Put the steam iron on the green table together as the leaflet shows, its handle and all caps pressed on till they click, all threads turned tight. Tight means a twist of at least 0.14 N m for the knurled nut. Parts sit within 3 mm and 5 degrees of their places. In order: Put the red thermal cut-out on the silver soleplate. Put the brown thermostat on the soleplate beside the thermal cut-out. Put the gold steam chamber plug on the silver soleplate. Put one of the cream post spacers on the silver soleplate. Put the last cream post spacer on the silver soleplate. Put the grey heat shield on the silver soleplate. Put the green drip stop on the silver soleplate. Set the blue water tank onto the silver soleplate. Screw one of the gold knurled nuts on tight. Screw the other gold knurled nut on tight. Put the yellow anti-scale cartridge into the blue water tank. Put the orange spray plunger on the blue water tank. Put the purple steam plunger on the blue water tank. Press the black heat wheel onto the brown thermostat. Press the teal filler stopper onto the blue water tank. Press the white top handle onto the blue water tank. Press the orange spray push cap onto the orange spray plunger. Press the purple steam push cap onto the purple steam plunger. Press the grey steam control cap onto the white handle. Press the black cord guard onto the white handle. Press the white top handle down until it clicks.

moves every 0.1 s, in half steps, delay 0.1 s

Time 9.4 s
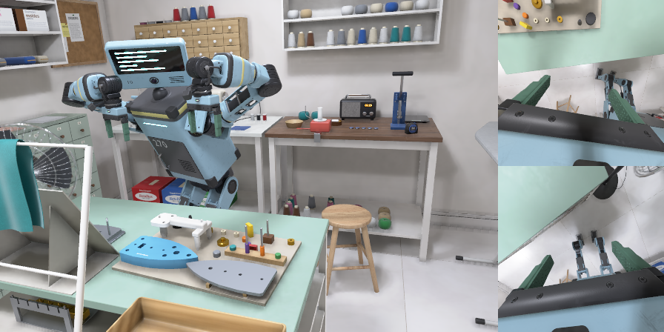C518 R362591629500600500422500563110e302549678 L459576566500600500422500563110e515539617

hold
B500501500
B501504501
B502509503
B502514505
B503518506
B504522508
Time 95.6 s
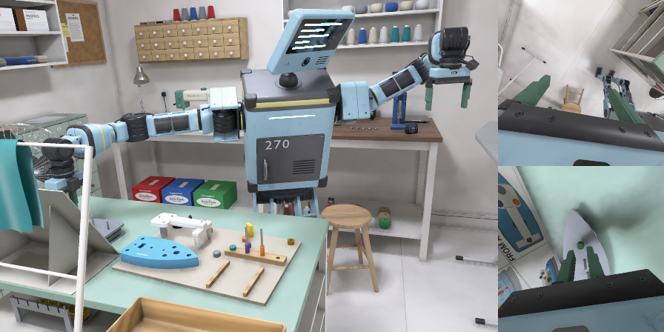C518 R350628532500600500534500594023e390574598 L660565564500600500400500492110e673538635

R613464478
R624482473500502500540
R624494464501502497540
R623498455501502497540
R621502447499502498540
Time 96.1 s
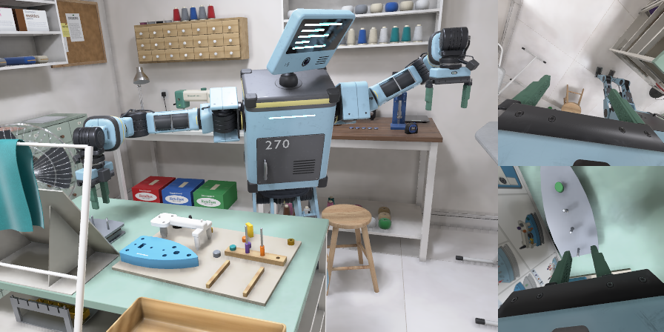C518 R381620525500600500536500593044e389571602 L660565564500600500400500492110e673538635

R619500442500502500540
R616500437500502500540e525524422
R611502430499502498530
R606502424
R601508419500502500500
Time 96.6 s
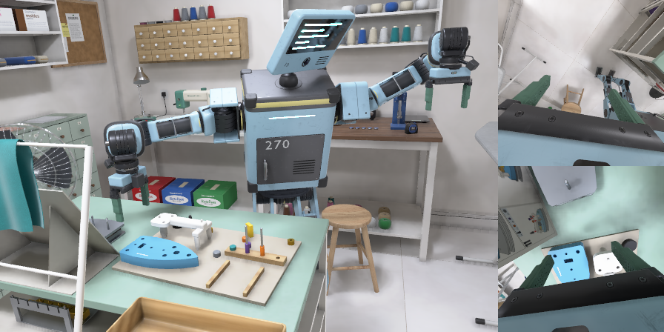C518 R411620507500600499538501593110e394578585 L660565564500600500400500492110e673538635

R594518414
R584530416500502500500
R565550432
R541560452
R518552476
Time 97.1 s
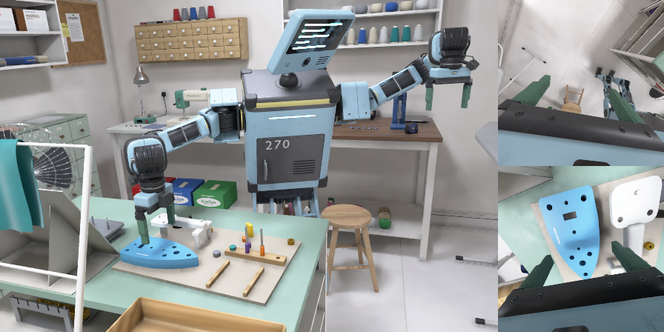C518 R434631486500600500539500592110e412586559 L660565564500600500400500492110e673538635

R504532494
R498516501498502501500
hold
hold
R500504500
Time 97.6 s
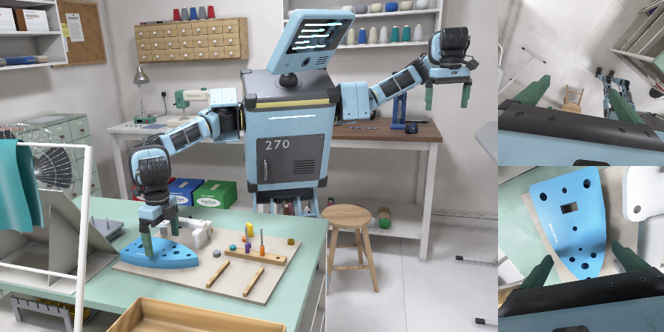C518 R434635485499600500540501592110e413588559 L660565564499600500400499492110e673538635

R500520500
R498538501501500497500e499506503
R498542501
R499532498
R502520499
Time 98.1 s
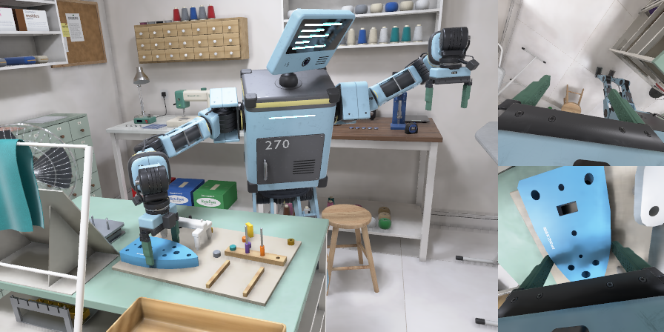C518 R434643485501600500540500592110e413590559 L660565564499600500400499492110e673538635

hold
hold
R498500501500500500460
R498500501500500500460
R500500500500500500460
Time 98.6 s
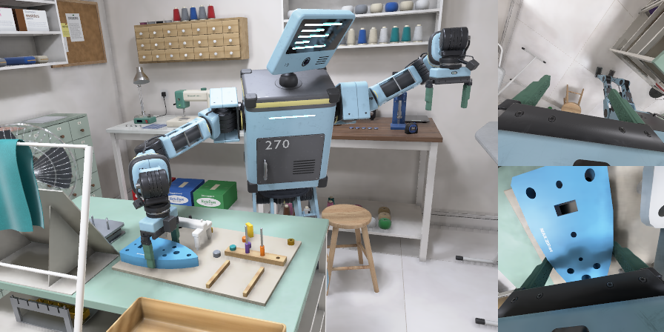C518 R434644485501600500540500592105e413591559 L660565564499600500400499492110e673538635

R500500500500500500490
R500500500500500500490
R500500500500500500490
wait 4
R500482500
R500460500
R500432500
R500414504500494500500
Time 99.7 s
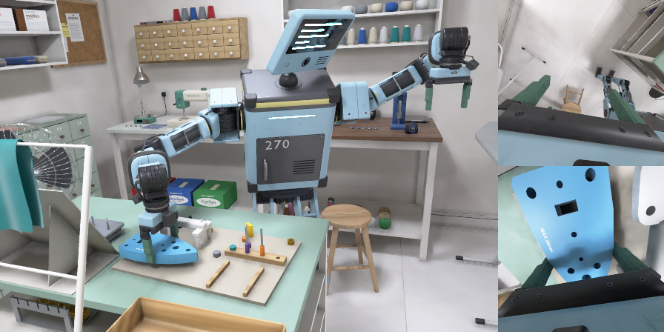C518 R434638485501600500540500592104e413589559 L660565564499600500400499492110e673538635

R494414520500466500500
R486428540500438500500
R476448558500426500500
R469462570502424499500e451476556
R462476575503424501500
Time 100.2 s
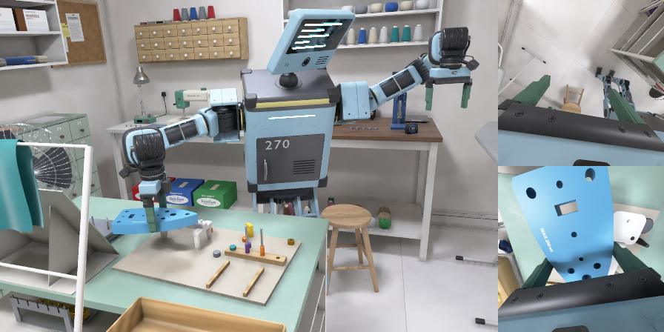C518 R430619496501600499488501599104e404581568 L660565564499600500400499492110e673538635

R459484577500424500500
R453490575500424500500
R447492571503424501500
R442496565503424501500
R438500560500422500500
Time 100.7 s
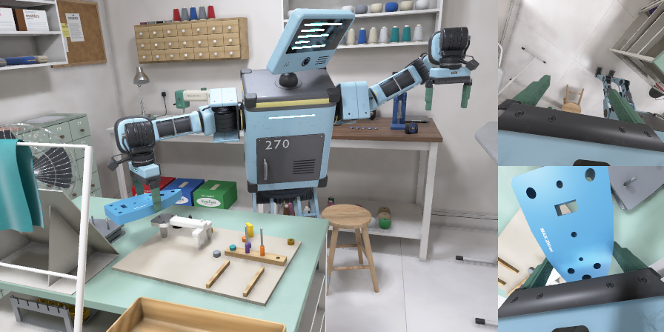C518 R418616514500600500431500572104e394577584 L660565564499600500400499492110e673538635

R431500555500422500500
R425498548500424500500
R421498539501424502500
R418500532501424502500
R416502524501424502500
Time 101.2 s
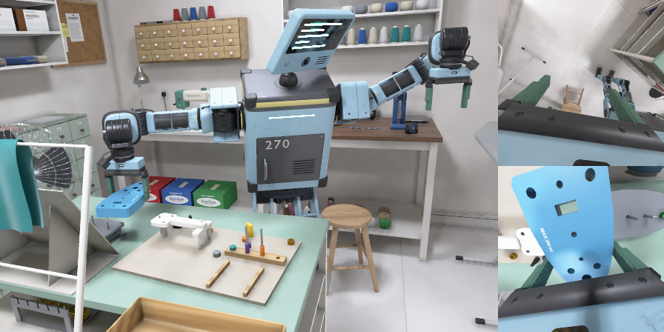C518 R399616527500600500400500509104e389571603 L660565564499600500400499492110e673538635

R414500519500422500500
R412502510500422500500
R411504504501422502500
R412508497499422503500
R414512492498422501500
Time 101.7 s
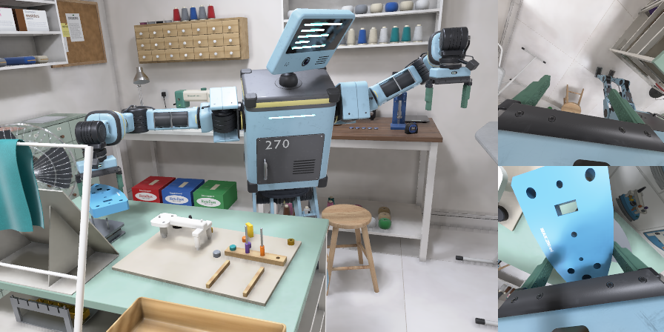C518 R375617531500600500419500441104e388569607 L660565564499600500400499492110e673538635

R420522489499426503500
R430530489499432503500
R458530491501452502500
R484524494500476500500
R496512497
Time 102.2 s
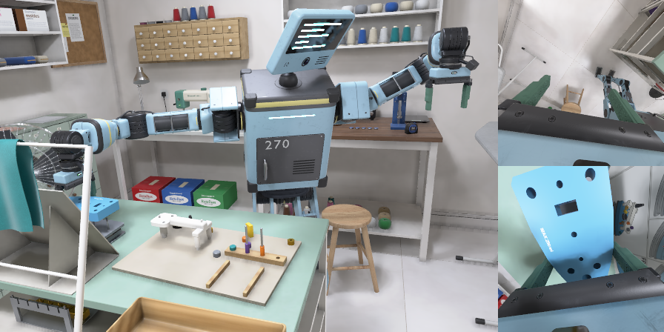C518 R358625529500600500464499407104e389573600 L660565564499600500400499492110e673538635

R500504500500498500500
R502500499
hold
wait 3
R502498499
hold
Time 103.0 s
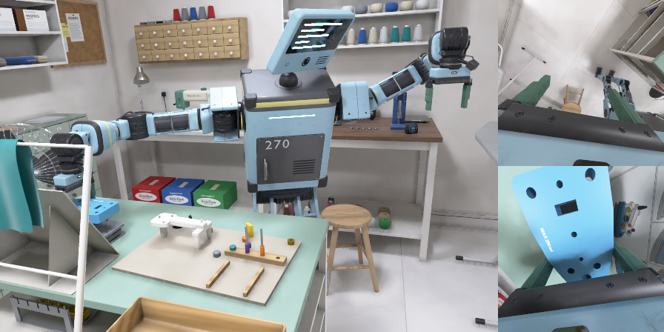C518 R358625529499600500465499406104e389573600 L660565564499600500400499492110e673538635

hold
R500498500
hold
R500500500
R501506502
R501510502
R500510500
R500510500
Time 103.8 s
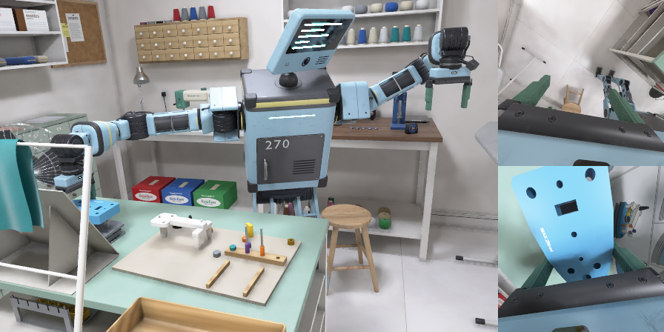C518 R358626529499600500465499406104e389573600 L660565564499600500400499492110e673538635

R500508500
R500506500
hold
hold
R500500500
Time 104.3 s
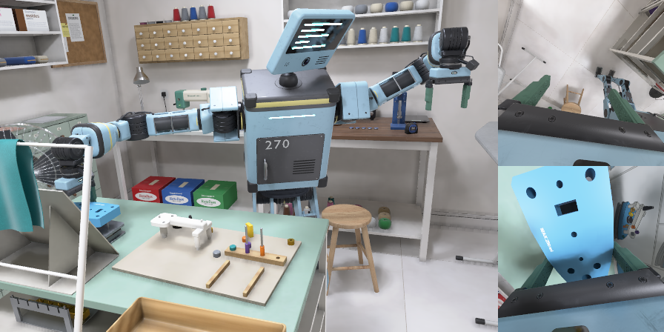C518 R358628529500600500465499406104e389573600 L660565564499600500400499492110e673538635

R500510500
R500524500
R500532500
R499532498
R500524500
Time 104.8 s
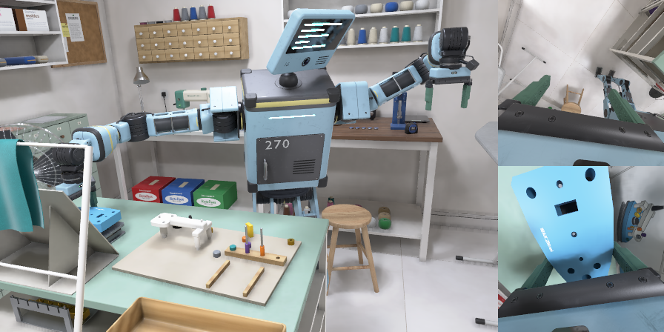C518 R358634529500600500465500406104e389574600 L660565564499600500400499492110e673538635

R502516499
R500508500
hold
hold
hold
R500500500500498500510
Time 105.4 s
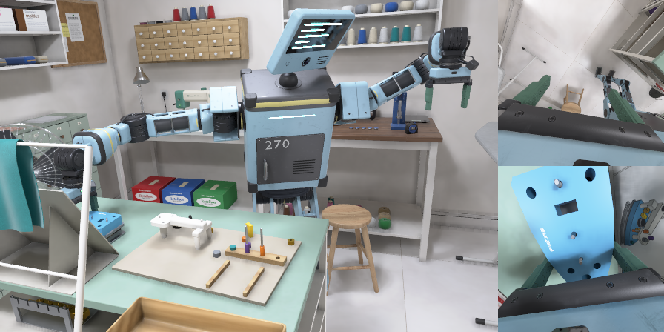C518 R358637529500600500465499406104e389574600 L660565564499600500400499492110e673538635

hold
hold
hold
R500486500
R500458500500502500500
